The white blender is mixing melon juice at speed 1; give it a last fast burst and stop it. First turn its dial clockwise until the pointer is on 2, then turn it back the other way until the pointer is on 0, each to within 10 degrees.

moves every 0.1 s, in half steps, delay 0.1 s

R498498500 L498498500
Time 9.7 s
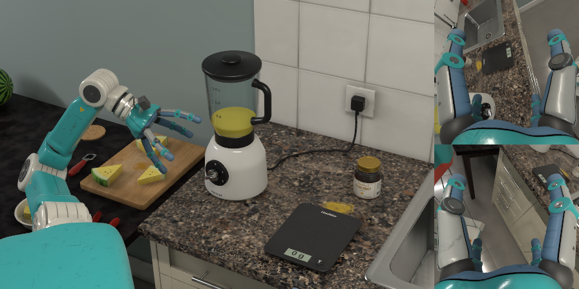C532 R518729463471550581591541507126t500427623i572500623m500572623r428500623e517757376 L471706582579552469477478405126t500573623i573500623m500427623r427500623e386738601

hold
hold
hold
hold
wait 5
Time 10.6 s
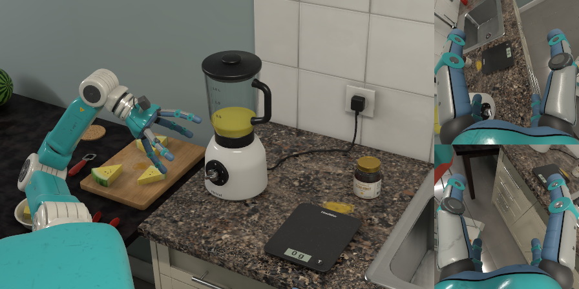C532 R518729463471550581591541507126t500427623i572500623m500572623r428500623e517757376 L471706582579552469477478405126t500573623i573500623m500427623r427500623e386738601

hold
hold
hold
hold
hold
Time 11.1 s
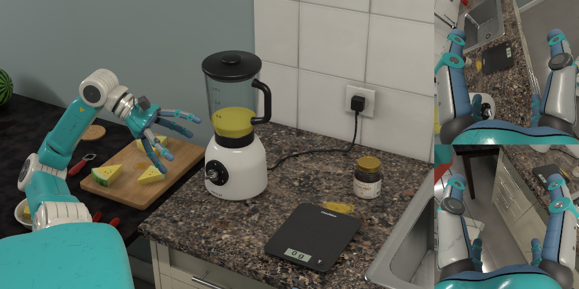C532 R518729463471550581591541507126t500427623i572500623m500572623r428500623e517757376 L471706582579552469477478405126t500573623i573500623m500427623r427500623e386738601

hold
hold
hold
hold
hold
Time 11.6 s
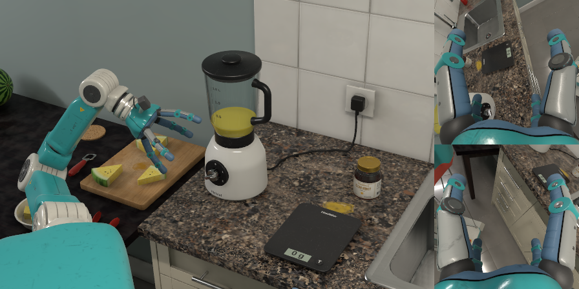C532 R518729463471550581591541507126t500427623i572500623m500572623r428500623e517757376 L471706582579552469477478405126t500573623i573500623m500427623r427500623e386738601

hold
hold
hold
hold
hold
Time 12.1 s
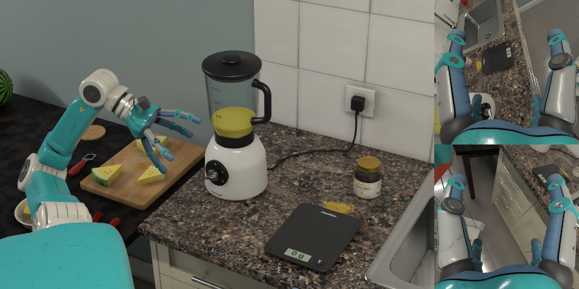C532 R518729463471550581591541507126t500427623i572500623m500572623r428500623e517757376 L471706582579552469477478405126t500573623i573500623m500427623r427500623e386738601

hold
hold
hold
hold
hold
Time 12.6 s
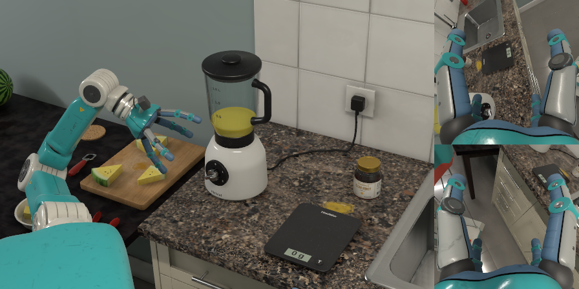C532 R518729463471550581591541507126t500427623i572500623m500572623r428500623e517757376 L471706582579552469477478405126t500573623i573500623m500427623r427500623e386738601

hold
hold
hold
hold
hold
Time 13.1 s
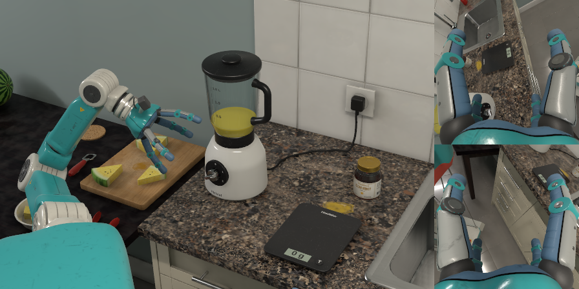C532 R518729463471550581591541507126t500427623i572500623m500572623r428500623e517757376 L471706582579552469477478405126t500573623i573500623m500427623r427500623e386738601

hold
hold
hold
hold
hold
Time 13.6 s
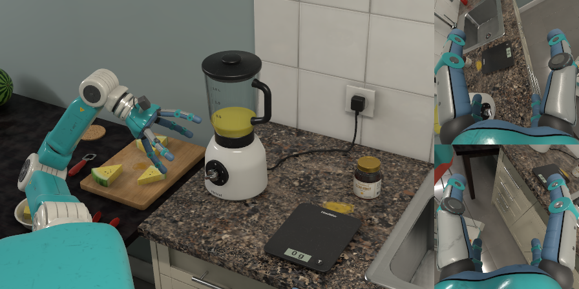C532 R518729463471550581591541507126t500427623i572500623m500572623r428500623e517757376 L471706582579552469477478405126t500573623i573500623m500427623r427500623e386738601

hold
hold
hold
hold
hold
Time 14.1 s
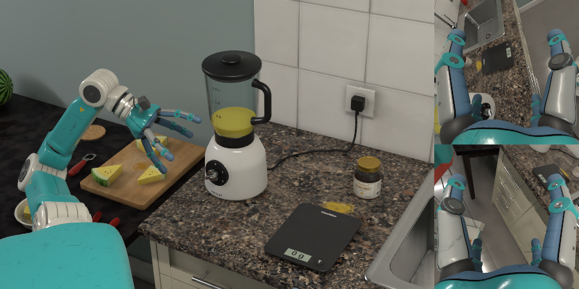C532 R518729463471550581591541507126t500427623i572500623m500572623r428500623e517757376 L471706582579552469477478405126t500573623i573500623m500427623r427500623e386738601

hold
hold
hold
hold
hold
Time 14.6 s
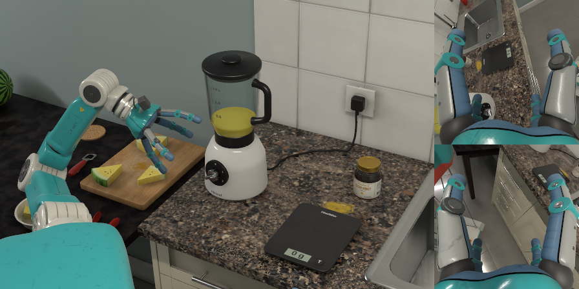C532 R518729463471550581591541507126t500427623i572500623m500572623r428500623e517757376 L471706582579552469477478405126t500573623i573500623m500427623r427500623e386738601

hold
hold
hold
L502500502495508507500t500498500i498500500m500502500r502500500
L505504507488518515500t500490500i490500500m500510500r510500500
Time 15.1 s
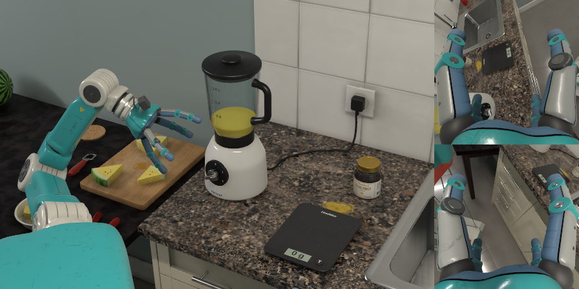C532 R518729463471550581591541507126t500427623i572500623m500572623r428500623e517757376 L471706582579553468476478405126t500573623i573500623m500427623r427500623e387737601

L510510513481526522500t500488500i488500500m500512500r512500500
L512516516477534527500t500490500i489500500m500511500r511500500
L516520520470538531500t500493500i489500500m500511500r511500500
L517524524464540532500t500494500i489500500m500511500r511500500
L519532528456536527500t500495500i489500500m500511500r511500500
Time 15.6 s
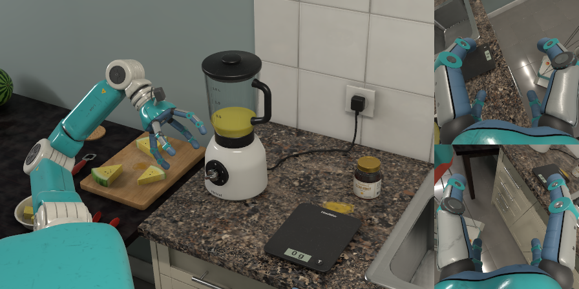C532 R518729463471550581591541507126t500427623i572500623m500572623r428500623e517757376 L474711585552558437460451423100t500558624i556500624m500444624r444500624e394727606

L518538532451528522500t500494500i489500500m500511500r511500500
L518546536446510512500t500493500i496500500m500504500r504500500e524514505
L516552538445490503500t500492500i495500500m500505500r505500500
L510550533450472494500t500492500
L505544529457458487500t500496499i487500498m500513498r513500498
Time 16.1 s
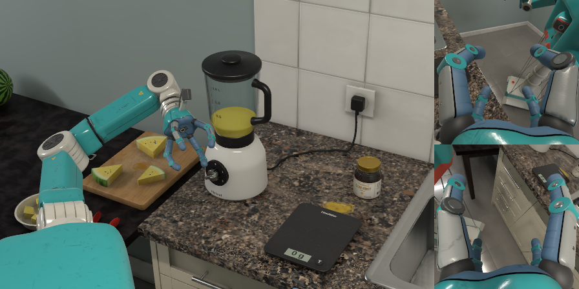C532 R518729463471550581591541507126t500427623i572500623m500572623r428500623e517757376 L479722594539526412460418459079t500547624i545500624m500455624r455500624e397734605

L501538522464450484500t500501500i498500500m500502500r502500500
L500534520468446484500t500495499i494500499m500506499r506500499e432580447
L498530518472446485500t500498500i504500500m500496500r496500500e430570441
L496528516474444485500i504500500m500496500r496500500
L498526514473444487500
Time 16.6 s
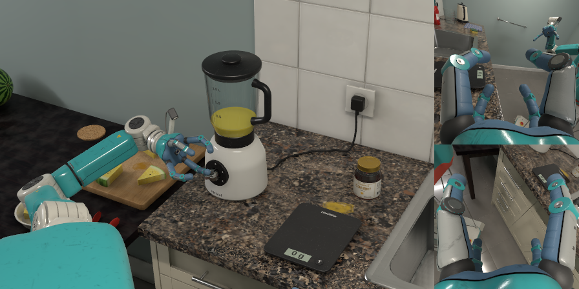C532 R518729463471550581591541507126t500427623i572500623m500572623r428500623e517757376 L480732601577492437464412468068t500542623i539500623m500461623r461500623e380756591

L498524514473444487500
L497524512473444487500
L497524512473442489500
L497524512471442490500
L497524512471444490500
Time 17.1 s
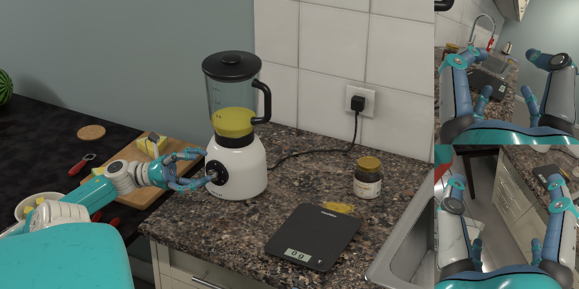C532 R518729463471550581591541507126t500427623i572500623m500572623r428500623e517757376 L480739606595472488470409473072t500543623i542500623m500458623r458500623e370771569

L497526512471444490500
L497526512469444492500
L497526512466446494500
L494528513466446496500
L492532515462448497500e521524478
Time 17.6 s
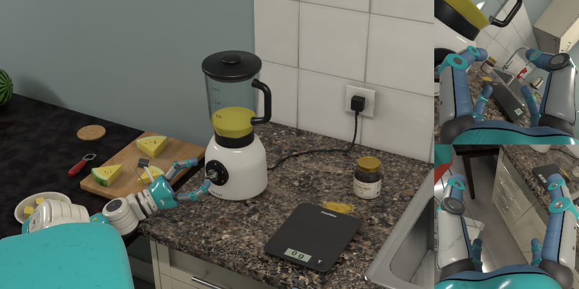C532 R518729463471550581591541507126t500427623i572500623m500572623r428500623e517757376 L479747610585471544475404486072t500543623i543500623m500458623r457500623e370779555

L492534517460452501500e532526488
L492538517459460505500e528516503
L490538515461472509500e520506517
L488534513467484510500e505494523
L491526509475494509500e495486526
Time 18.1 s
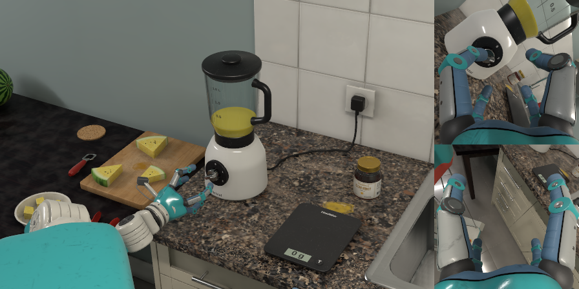C532 R518729463471550581591541507126t500427623i572500623m500572623r428500623e517758376 L476758615564497577480403513072t500543623i543500623m500457623r457500623e375783556

L493514505485498506500e494488517
hold
hold
hold
hold
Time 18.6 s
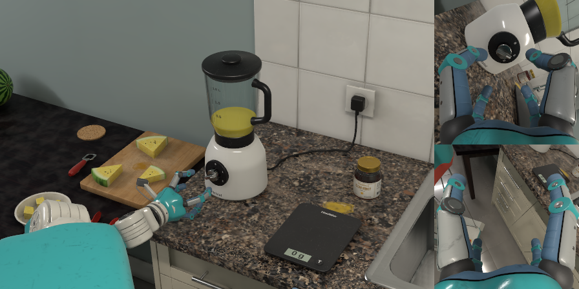C532 R518729463471550581591541507126t500427623i572500623m500572623r428500623e517757376 L475761616563506578483404521072t500543623i543500623m500457623r457500623e374781559

hold
L498494502
hold
hold
hold
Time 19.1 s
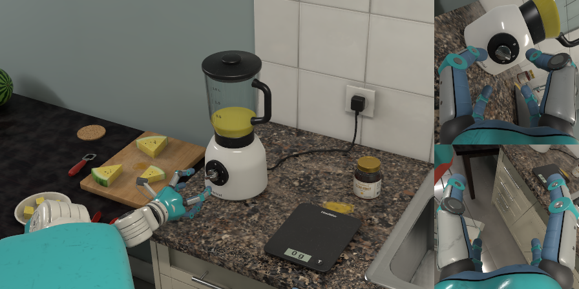C532 R518729463471550581591541507126t500427623i572500623m500572623r428500623e517757376 L475761616563506578483404521072t500543623i543500623m500457623r457500623e374781559

hold
hold
hold
hold
hold
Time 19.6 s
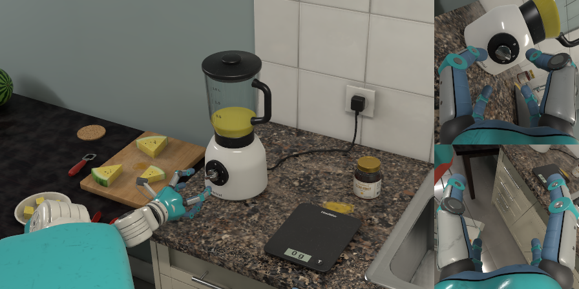C532 R518729463471550581591541507126t500427623i572500623m500572623r428500623e517757376 L475761616563506578483404521072t500543623i543500623m500457623r457500623e374781559

hold
hold
hold
hold
hold
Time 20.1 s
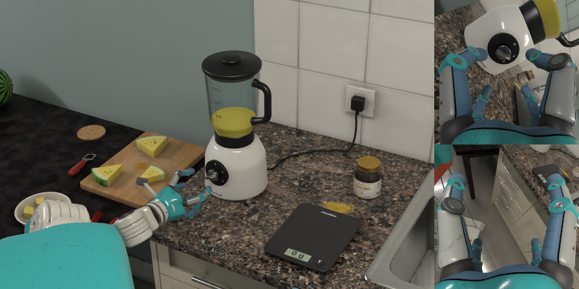C532 R518729463471550581591541507126t500427623i572500623m500572623r428500623e517757376 L475761616563506578483404521072t500543623i543500623m500457623r457500623e374781559

hold
hold
hold
hold
hold
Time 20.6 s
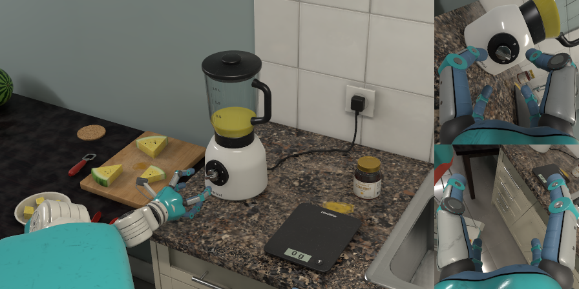C532 R518729463471550581591541507126t500427623i572500623m500572623r428500623e517757376 L475761616563506578483404521072t500543623i543500623m500457623r457500623e374781559

hold
hold
hold
hold
hold
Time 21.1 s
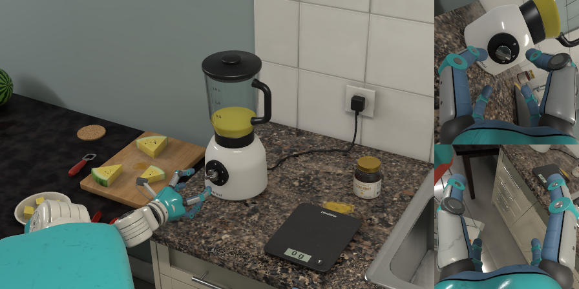C532 R518729463471550581591541507126t500427623i572500623m500572623r428500623e517757376 L475761616563506578483404521072t500543623i543500623m500457623r457500623e374781559

hold
hold
hold
hold
hold
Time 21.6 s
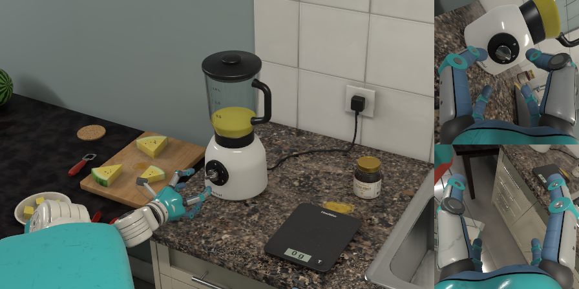C532 R518729463471550581591541507126t500427623i572500623m500572623r428500623e517757376 L475761616563506578483404521072t500543623i543500623m500457623r457500623e374781559

hold
hold
hold
hold
hold
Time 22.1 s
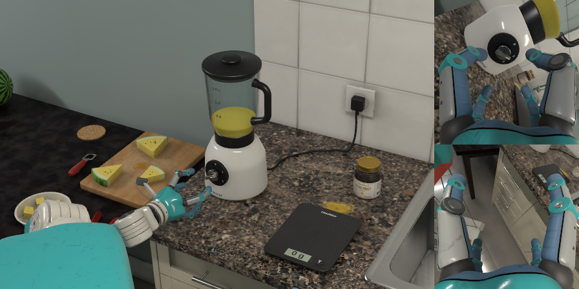C532 R518729463471550581591541507126t500427623i572500623m500572623r428500623e517757376 L475761616563506578483404521072t500543623i543500623m500457623r457500623e374781559

hold
hold
hold
hold
hold
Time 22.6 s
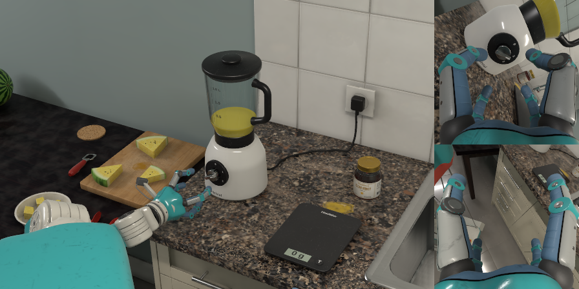C532 R518729463471550581591541507126t500427623i572500623m500572623r428500623e517757376 L475761616563506578483404521072t500543623i543500623m500457623r457500623e374781559

hold
hold
hold
hold
hold
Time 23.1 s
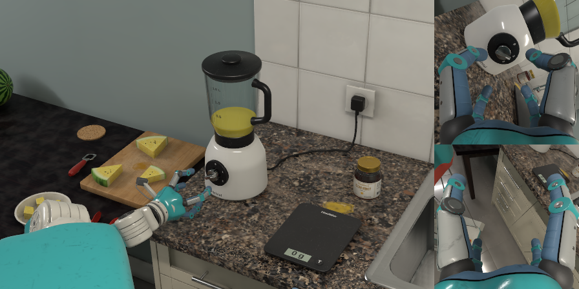C532 R518729463471550581591541507126t500427623i572500623m500572623r428500623e517757376 L475761616563506578483404521072t500543623i543500623m500457623r457500623e374781559

hold
hold
L505498511500502500500t500495500i495500500m500505500r505500500
L511502524
L520504537500502500500t500495500i495500500m500505500r505500500
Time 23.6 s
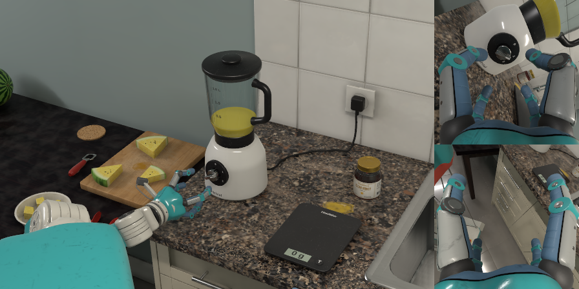C532 R518729463471550581591541507126t500427623i572500623m500572623r428500623e517757376 L476761617563506577484404521067t500540623i541500623m500459623r459500623e375780561

L525504545500504500500t500495500i495500500m500505500r505500500
L527504546t500495500i495500500m500505500r505500500
L525504543500502500500t500495500i495500500m500505500r505500500
L522504533t500495500i495500500m500505500r505500500
L519502524t500495500i495500500m500505500r505500500
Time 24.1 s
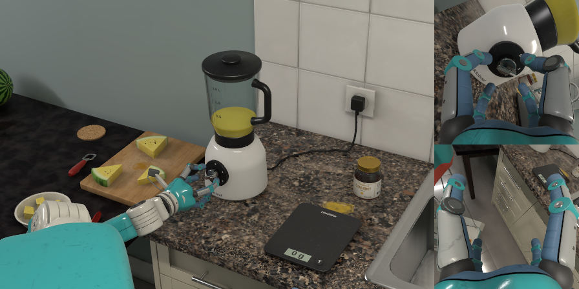C532 R518729463471550581591541507126t500427623i572500623m500572623r428500623e517757376 L482762629565506576484404521053t500533623i534500623m500466623r466500623e381779570

L516500518t500495500i495500500m500505500r505500500
L510498513t500495500i495500500m500505500r505500500
Lt500495500i495500500m500505500r505500500
Lt500495500i495500500m500505500r505500500
Lt500495500i495500500m500505500r505500500
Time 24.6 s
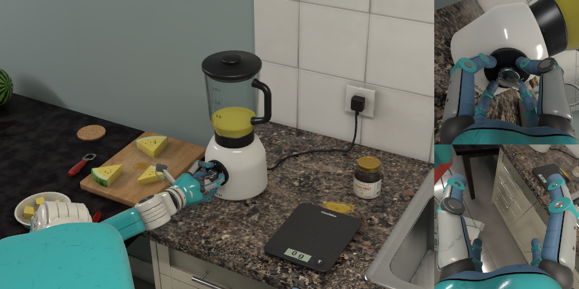C532 R518729463471550581591541507126t500427623i572500623m500572623r428500623e517757376 L485763632565506576484404521038t500525623i526500623m500474623r474500623e383779572

Lt500495500i495500500m500505500r505500500
Lt500497500i495500500m500505500r505500500
Lt500501500i495500500m500505500r499500500
Li495500500m500500499r499500500
Lt500497499i499500499m500502499r503500499
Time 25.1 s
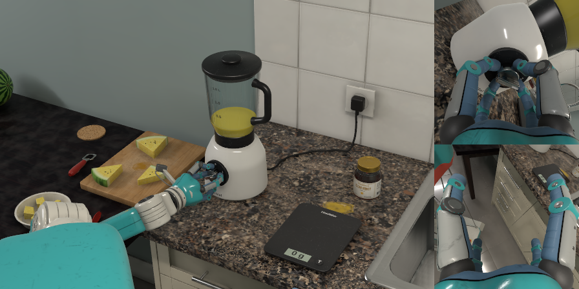C532 R518729463471550581591541507126t500427623i572500623m500572623r428500623e517757376 L485763632565506576484404521030t500523624i520500623m500479624r476500624e383779572

Lt500485494i484500492m500518492r521500491
Lt500476487i471500481m500531482r533500481
Lt500476487i470500480m500532480r533500480
Lt500477486r533500479
Lt500476486i470500480m500532479
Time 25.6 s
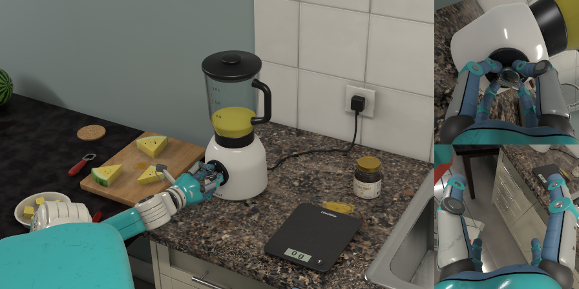C532 R518729463471550581591541507126t500427623i572500623m500572623r428500623e517757376 L485763632565506576484404521026t500520623i518500622m500481622r478500623e383779572

Li469500479m500532478r534500478
Lt500475485i469500478m500533477r534500477
L500498500502500502500
L500498500511502511500
L498498500521502525500
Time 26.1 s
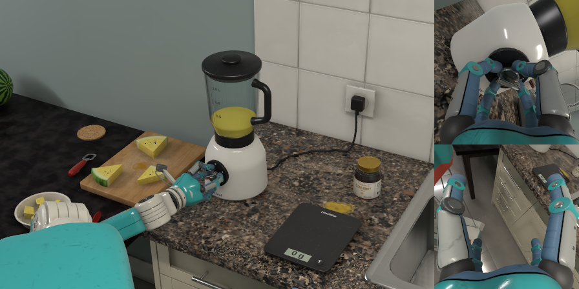C532 R518729463471550581591541507126t500427623i572500623m500572623r428500623e517757376 L485763632565506576485403520026t500520623i518500622m500481622r478500623e383778573

L500498500535502541500
L500498498546504554500e483452540
L500498498551504559500t500474483i467500476m500534475r536500475
R500498500 L500498498549504558500t500471481i464500472m500537471r539500471
L500498498546504554500t500470479i462500469m500539468r540500468
